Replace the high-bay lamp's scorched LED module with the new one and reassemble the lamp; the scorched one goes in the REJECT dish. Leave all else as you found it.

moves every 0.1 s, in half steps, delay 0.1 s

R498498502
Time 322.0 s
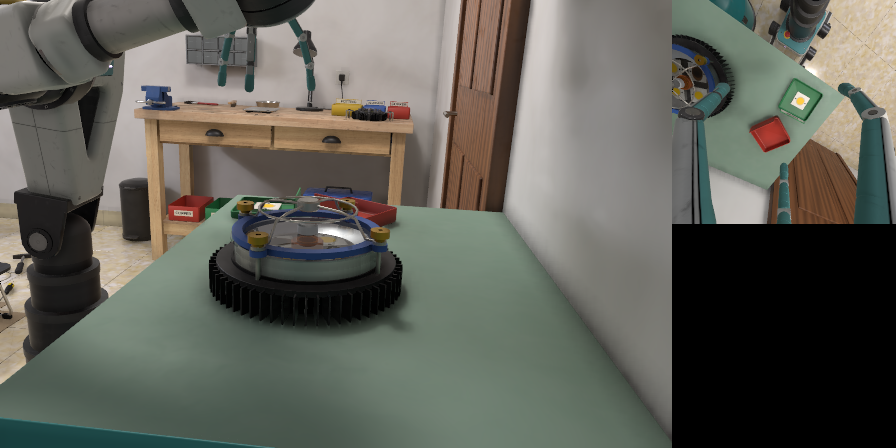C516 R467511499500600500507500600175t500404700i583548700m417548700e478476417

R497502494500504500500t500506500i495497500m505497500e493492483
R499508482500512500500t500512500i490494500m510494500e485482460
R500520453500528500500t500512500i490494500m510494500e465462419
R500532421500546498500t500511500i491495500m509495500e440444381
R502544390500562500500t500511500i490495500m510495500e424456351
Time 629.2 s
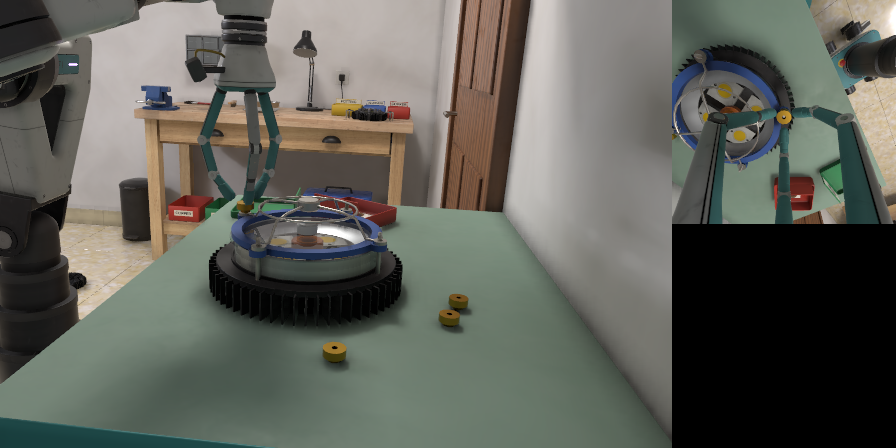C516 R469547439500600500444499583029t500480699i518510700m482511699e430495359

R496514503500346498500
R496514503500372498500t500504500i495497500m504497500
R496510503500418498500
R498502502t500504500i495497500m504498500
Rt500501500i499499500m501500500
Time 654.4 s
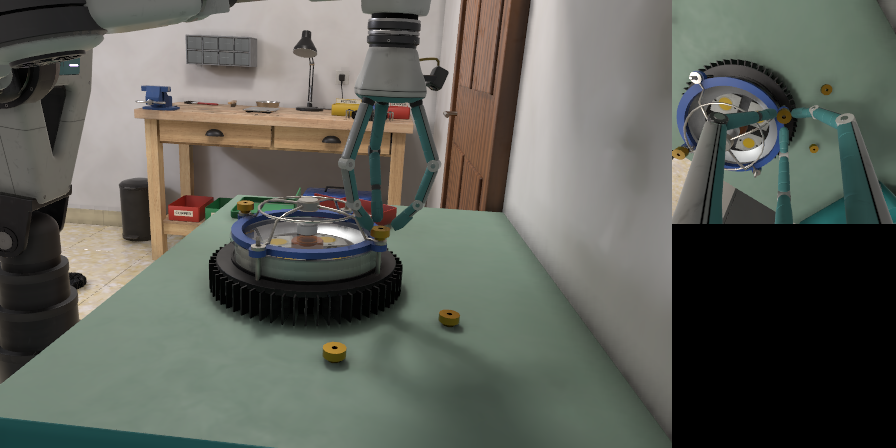C516 R516546412500600500546500411028t500480699i518511700m482510699e437490365

R498498502498344500500t500499500e504512501
R496498503498346500500
R498498502498346500500e504510501
R498496502500346500500
R498496502500344500500e502504502
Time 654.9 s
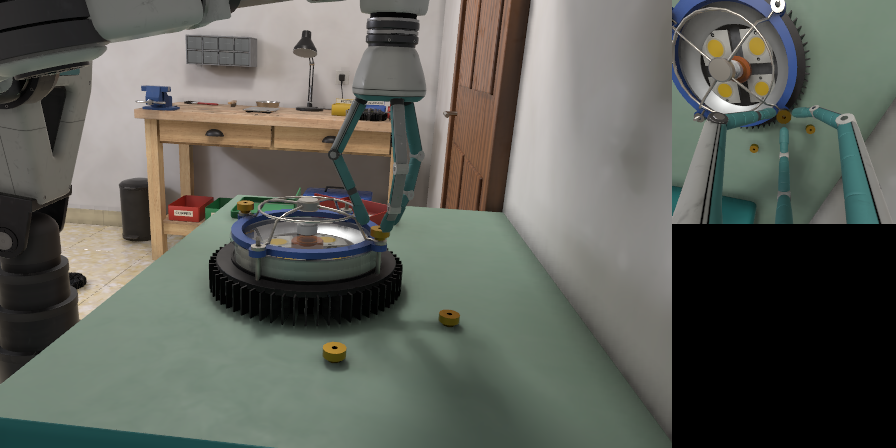C516 R516547412501600500600499490029t500479699i518511700m482511699e438492365

R498496502498344500500
R498498500498344500500
R496498503498346500500
R498498502498346500500e502512500
R498496502500346500500
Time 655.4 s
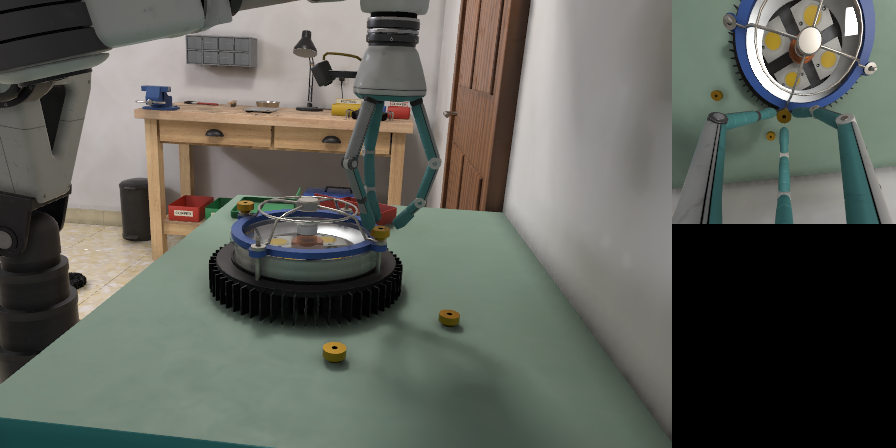C516 R516546412500600500543500590029t500479699i518511700m482511699e438494366

R496496503498344500500e500502500
R498498502498344500500
R498498502498344500500
R498498502500346500500
R498502502500346500500e500510498
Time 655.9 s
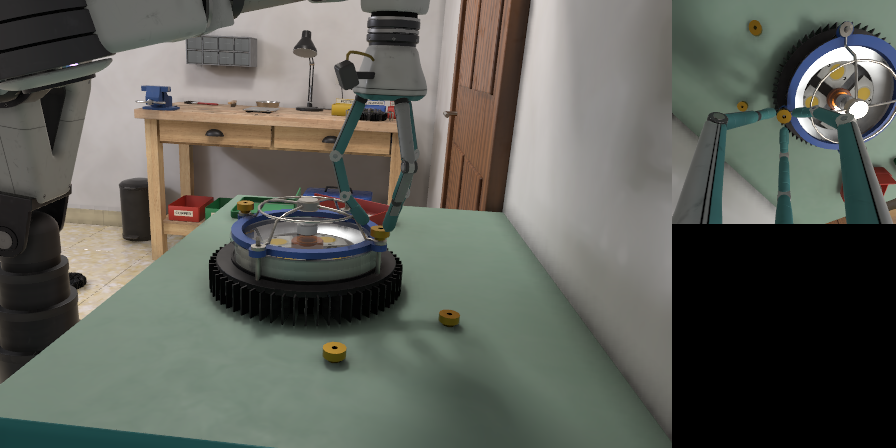C516 R516546412500600500438500578029t500479699i518511700m482511699e439495366

R498506502500346500500
R496512503498344498500
R498514502498348498500t500501500i498499500m501499500e500514498
R496512503500384500500t500505500i495497500m504497500
R496504503500434500500
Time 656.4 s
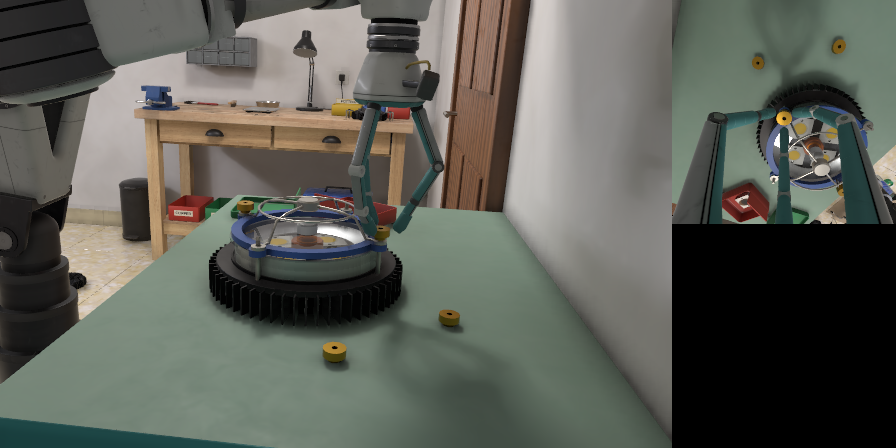C516 R516549412500600500401500483025t500481699i516510700m484509699e439497366

Rt500505500i496497500m504498500
R498498502t500502499i496497498m504498499
Rt500508497i488492495m511494496
Rt500514494i481488491m519490492
Rt500516494i479487491m521489491
R498496502500502500500
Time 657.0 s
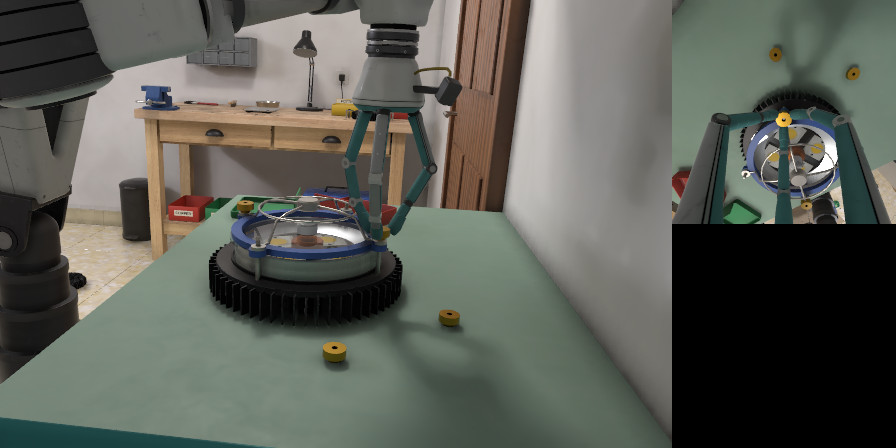C516 R515550412500600500404500473018t500485698i513509699m487508699e439498366

R498496502500538500500i481487492m519488492
R498496502500584500500
R498496502500622500500e498498498
R498496502500640500500
R498496502500646500500
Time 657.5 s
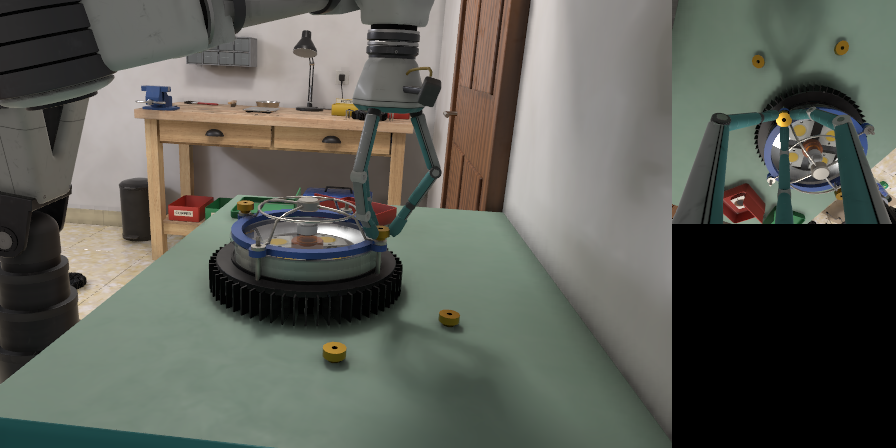C516 R516549412500600500404500529018t500485698i513508699m487508699e439497366

R498496502500648500500e498496498
R498496502500648500500
R498496502500648498500
R498496502500648498500e498496498
R498496502500648500500m518486492
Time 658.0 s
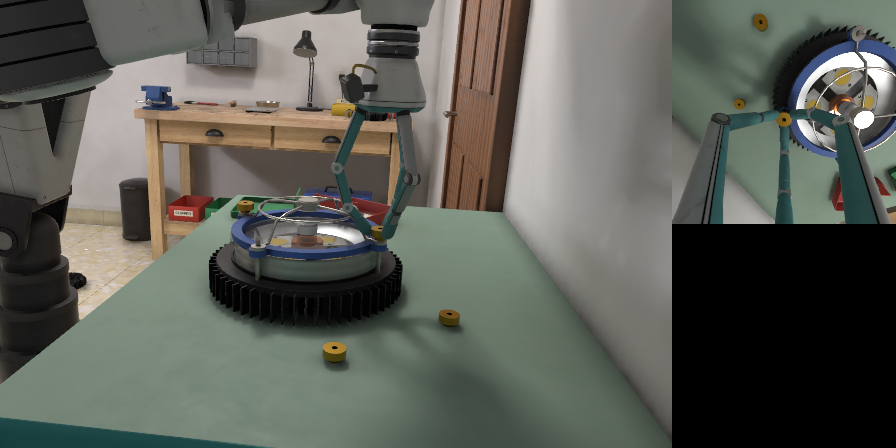C516 R516550412500600500489501599018t500485698i513508699m487509699e438496365

R498496502502648500500
R498498502502648500500e498496498
R496496501500648500500
R496496501500648500500
R498496502500648500500e498490500
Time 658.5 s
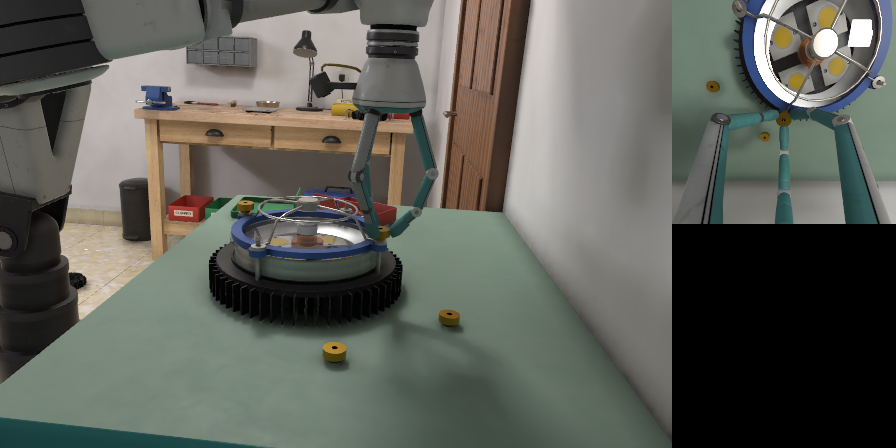C516 R516550412500600500575500567018t500484698i513508699m487508699e438495365

R496496503500648500500
R496496503500648500500
R496498503500648500500
R496496503502648500500e498494498
R496496503502648500500
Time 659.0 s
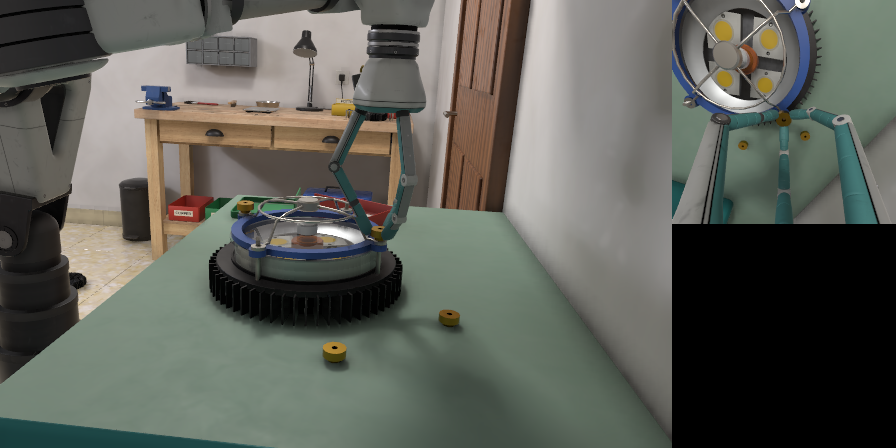C516 R516550412500600500591500458018t500485698i513508699m487508699e438494365

R496496503500648500500
R496496503500648500500
R498496502500648500500e500494500
R498496502500648498500
R498496502500648500500
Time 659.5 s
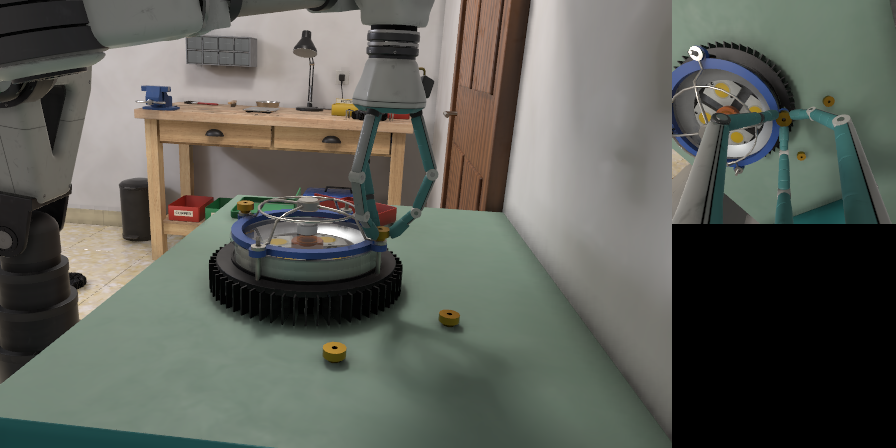C516 R515550412500600500507500400018t500484698i513508699m487508699e437492365

R498496502500644500500e498492500
R498496502500610500500
R498496502500564498500
hold
hold
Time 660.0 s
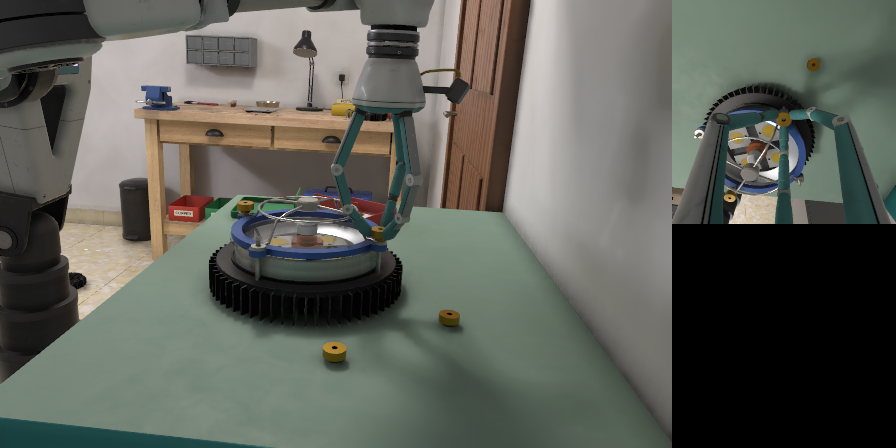C516 R515550412500600500450500413018t500484698i513508699m487508699e437491365

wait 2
Rt500509497i489492495m511491495
Rt500501499i498499499m502498499
Rt500499500i501500500m499500500
Rt500499500i501501500m499501500
Rt500498500i502501500m499501500
hold
R496496503500492500500
R496490503500474500500t500501500
R496486503500446500500
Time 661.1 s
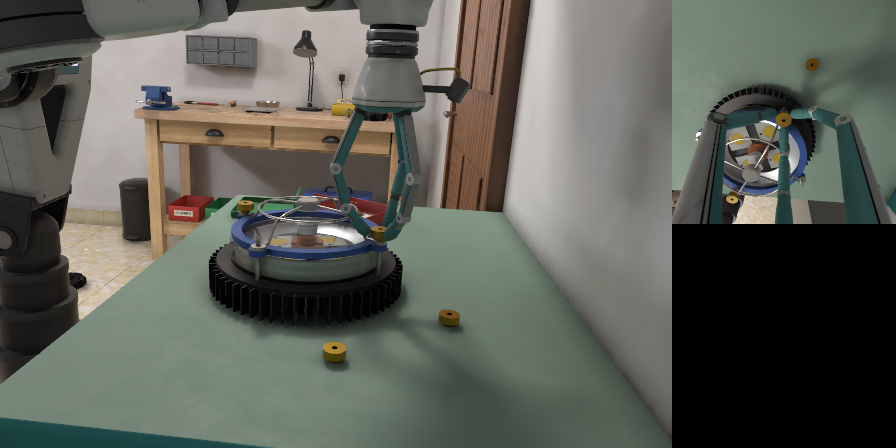C516 R516549412501600500454500411025t500481698i516510699m484509699e437491365

R498482502500406500500t500500501i502501500m499501500
R498484502498374500500t500498501e505502503
R498488502498356500500m498501500e505502503
R498490502498348500500i501500500e502504502
R498494502500346500500t500499500e504510501
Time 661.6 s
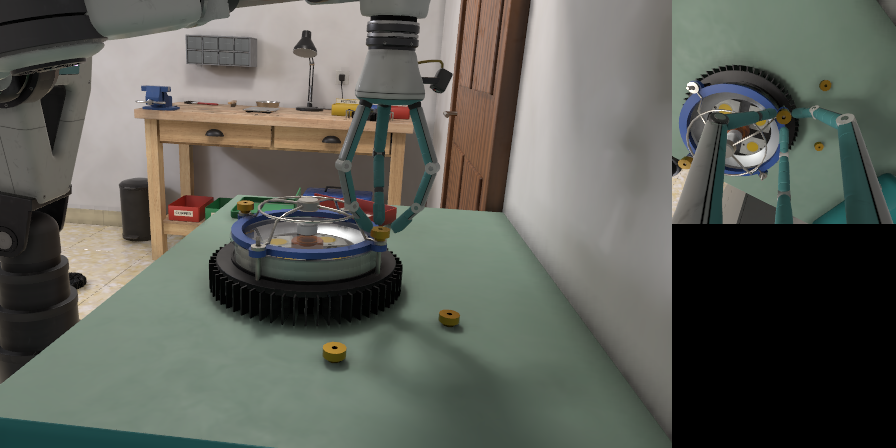C516 R516547412500600499525499403028t500480699i517511699m482510699e437491365

R498496502500344500500
R498498502500346500500
R498496502498346500500e500506500
R496496503498346500500
R496496503498344500500
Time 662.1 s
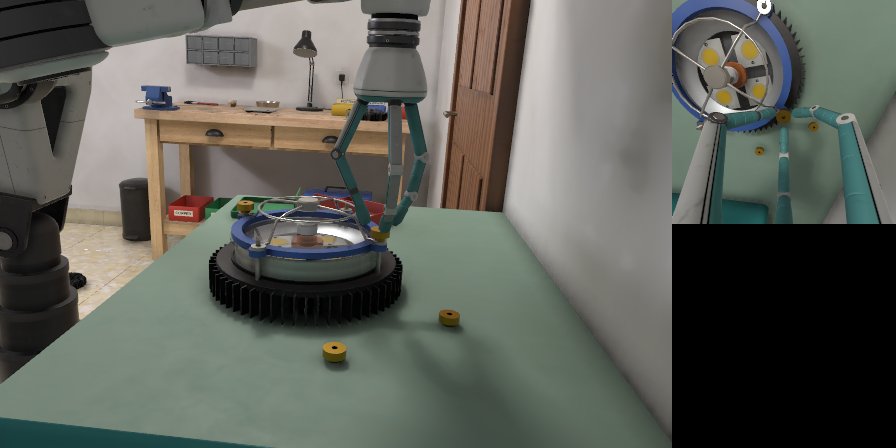C516 R516547412500600500598500479029t500479699i518511699m482510699e438493366

R496498503498344500500
R498498502500344500500e502510500
R498498502500346500500
R498498502498346500500
R498498502498346500500e502508502
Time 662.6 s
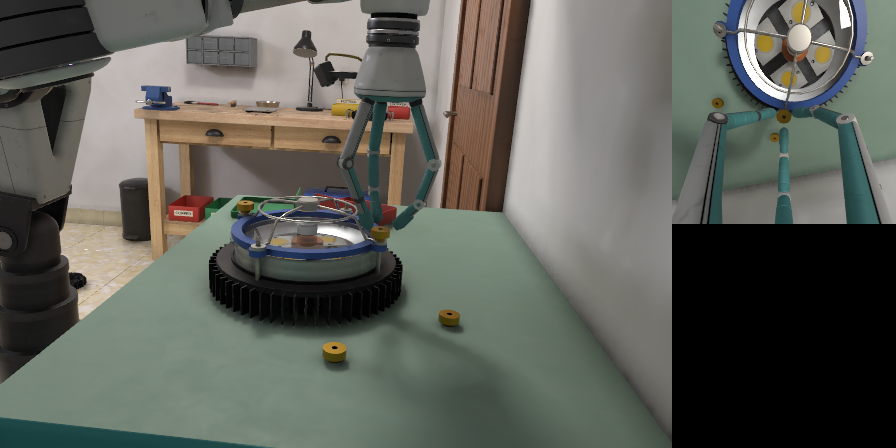C516 R515547412500600500553500585029t500479699i518511699m482510699e438495366

R498498502498344500500
R498496502500344500500
R496496503500344500500e500504500
R498498502500346500500
R498498502498346498500
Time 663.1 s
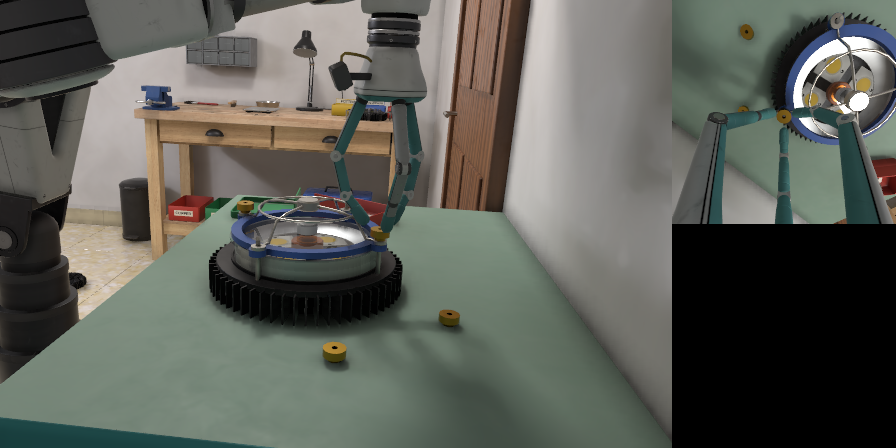C516 R516547412500600500447500585029t500479699i518511699m482510699e439496366

R496504503498346498500
R498510502498344500500e500512498
R498514502500344500500e500512498
R498512502500364500500t500504500i497498500m503498500e500510498
R498506502500410500500i496498500m504498500
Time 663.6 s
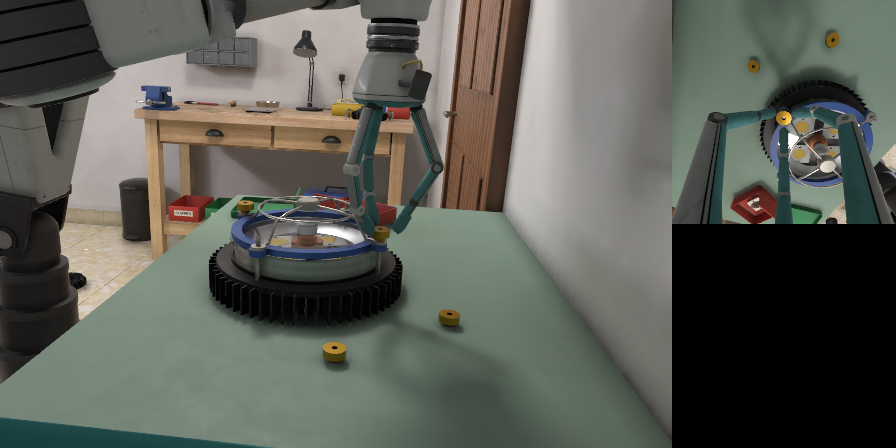C516 R516549412500600500400500492027t500480699i517510699m482510699e439498366

Rt500504500i496498500m504498500
R498500502500486500500t500504500i496498500m504498500
Rt500504499i495496498m505497498
Rt500509497i488492495m513493495
Rt500515494i480487491m520489491
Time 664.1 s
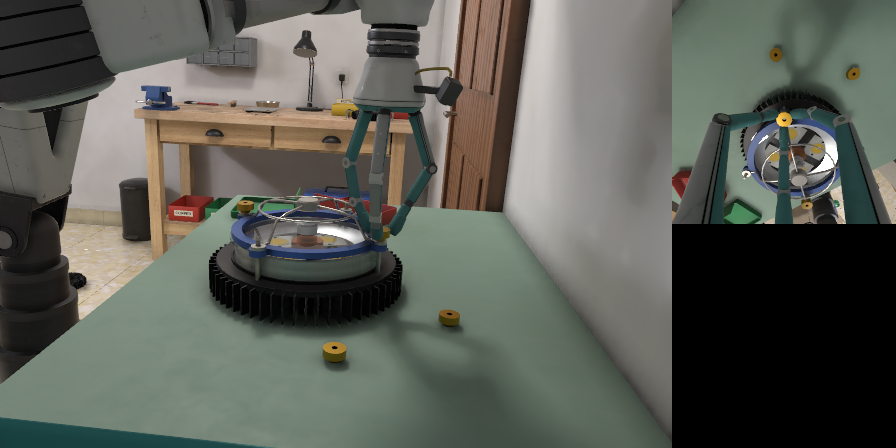C516 R516550412500600500404500473019t500485699i513509699m486508699e439498366

Rt500515494m520488492
R496498503500516500500
R496498503500560500500
R498498502500604500500m518488492
R498496500500634500500e498496498
R498496500500644500500
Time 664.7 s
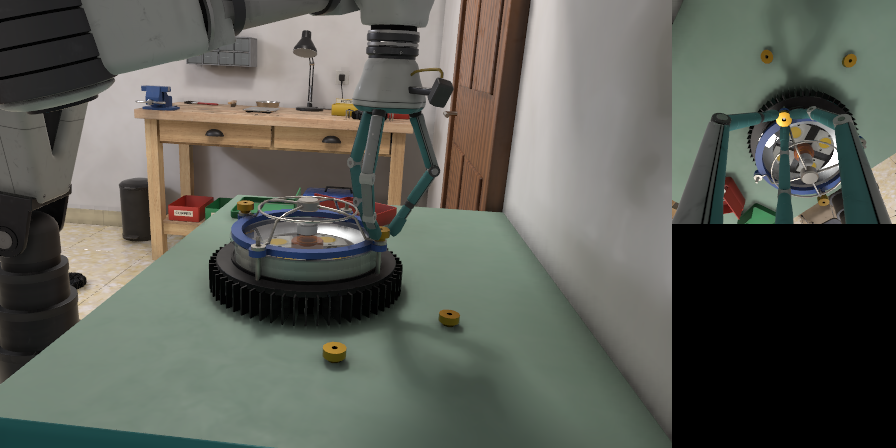C516 R515550412500600500400500509018t500485698i514508699m487509699e439498366

R498496500500648500500
R498498502500648500500e498496498
R498498502500648500500
R498496502500648500500
R496498503500648500500m517487493
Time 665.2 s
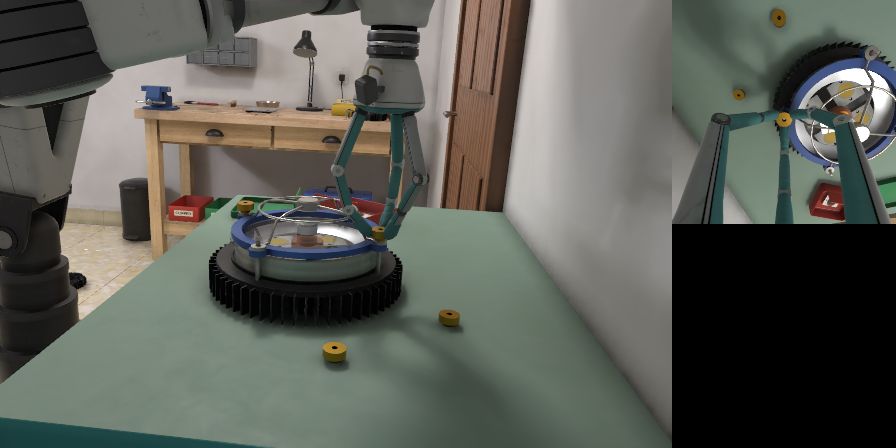C516 R516550412500600500468500595018t500485698i513508699m487509699e438497365

R496498503500648500500e498494498
R496498503500648500500
R498496502500648500500
R498498502500648500500
R498498502500648500500e498496498
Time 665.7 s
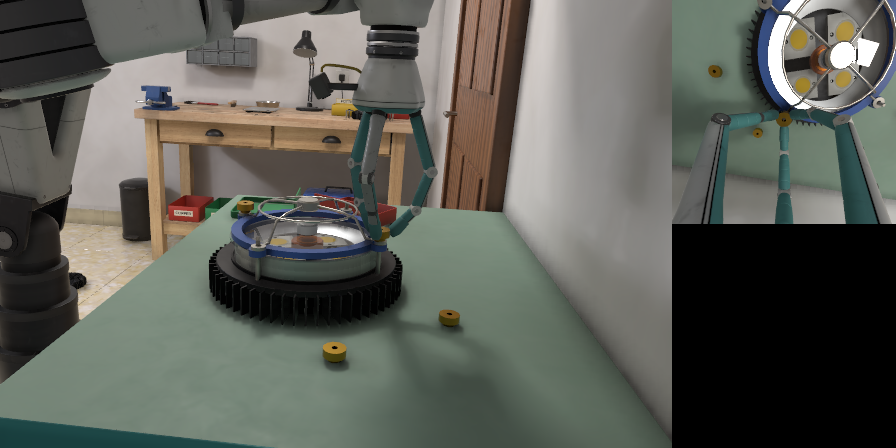C516 R516550412500600500567500574018t500485698i513508699m487508699e438496365

R496498503500648500500
R496496503502648500500
R498496502500648500500e496492499
R498498502500648500500
R498498502500648500500m517486492
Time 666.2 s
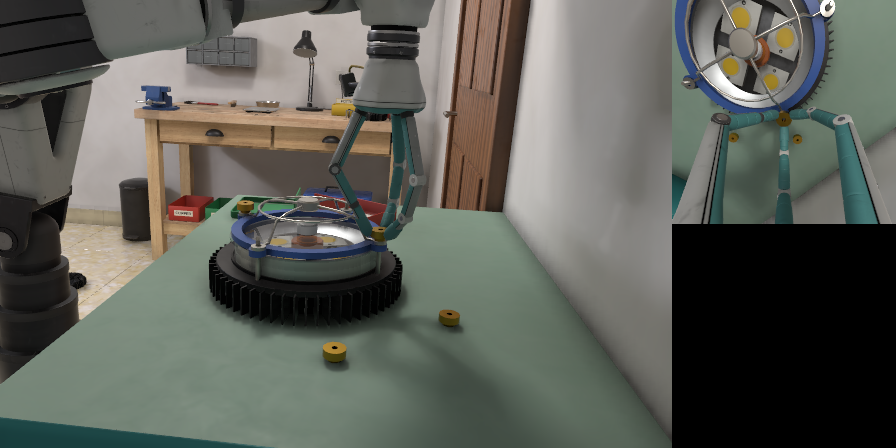C516 R516550412500600500599500488018t500485698i513508699m487508699e438494365

R496498503500648498500
R498498502500648498500e498494498
R496498503500648498500
R498496502502648500500
R498498502502648500500
